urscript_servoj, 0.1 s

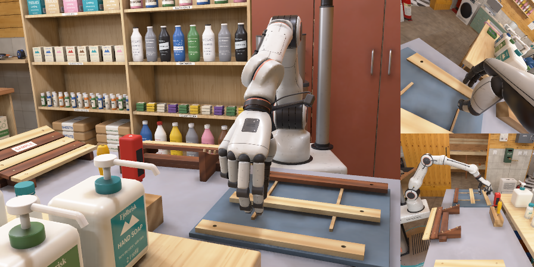R joints 18 24 83 -15 42 -3, 748 -207 87, -1 1 -100, 92 -38 -1, 52, tips 21 29 176, 34 103 178, 9 103 178, -14 57 94, -30 55 84. Torso joints 336. Base. Camera 1628 -311 483, -96 -2 -26, -1 100 -4
servoj([0.3083, 0.4206, 1.4480, -0.2703, 0.7391, -0.0595])
rq_move(157)
set_thumb([0.021, 0.029, 0.176])
set_index([0.034, 0.103, 0.178])
set_middle([0.009, 0.103, 0.178])
set_ring([-0.014, 0.057, 0.094])
set_little([-0.030, 0.055, 0.084])
set_torso([0.336])
set_base([0.000, 0.000, 0.0000])

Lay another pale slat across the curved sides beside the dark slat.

servoj([0.2557, 0.5098, 1.3687, -0.3256, 0.7128, 0.0402])
rq_move(156)
set_thumb([0.021, 0.030, 0.176])
set_little([-0.030, 0.055, 0.085])
